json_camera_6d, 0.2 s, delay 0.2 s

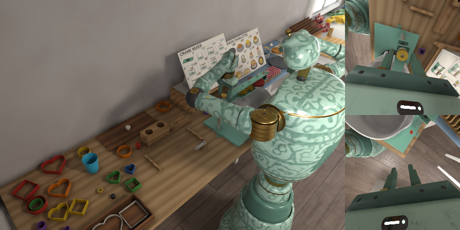R 685 -248 1567, -1 77 64, 3 -64 77, 31. L 279 -109 1455, 0 76 65, -69 -47 55, 44. Base. Camera 1943, 0 -76 -65
{"right": {"position": [0.685, -0.248, 1.567], "rotation": [-0.999, -0.029, 0.021, 0.034, -0.635, 0.772], "gripper": 0.031}, "left": {"position": [0.279, -0.109, 1.455], "rotation": [-0.724, 0.445, -0.527, -0.690, -0.469, 0.552], "gripper": 0.044}, "base": [0.000, 0.000, 0.000]}

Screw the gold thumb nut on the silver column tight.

{"right": {"position": [0.685, -0.249, 1.567], "rotation": [-0.999, -0.029, 0.021, 0.034, -0.635, 0.771], "gripper": 0.031}, "left": {"position": [0.279, -0.109, 1.454], "rotation": [-0.346, 0.607, -0.716, -0.938, -0.224, 0.263], "gripper": 0.000}, "base": [0.000, 0.000, 0.000]}
